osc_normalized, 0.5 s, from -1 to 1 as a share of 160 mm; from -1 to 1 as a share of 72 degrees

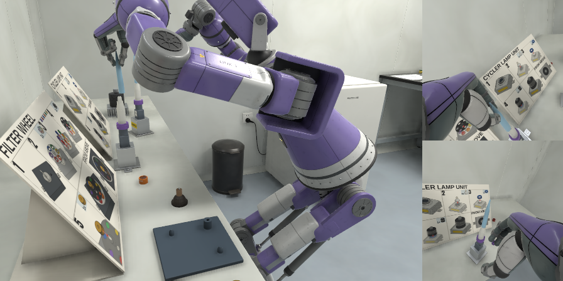R 387 -318 286, 19 26 -95, 81 -58 0, 44, tips 15 17 125, 24 76 125, 6 76 125, -10 40 66. L 525 -35 325, -3 -18 -98, -98 18 0, 1, tips 15 -34 124, 17 -55 125, 6 -45 63, -10 -43 56. Base. Camera 335 872 423, -8 -93 -36, -100 9 0

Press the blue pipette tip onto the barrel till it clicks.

[0.000, 0.000, 0.000, 0.000, 0.000, 0.000, 0.08, 0.000, 0.000, 0.000, 0.000, 0.000, 0.000, 0.000, 0.000, 0.000, 0.000, 0.000, 0.000, 0.009, -0.021, -0.019, 0.000, 0.000, 0.000, 1.00, -0.004, 0.051, 0.021, -0.011, -0.050, 0.022, 0.000, 0.000, 0.000, 0.000, 0.000, 0.000, 0.000, 0.000, 0.000]
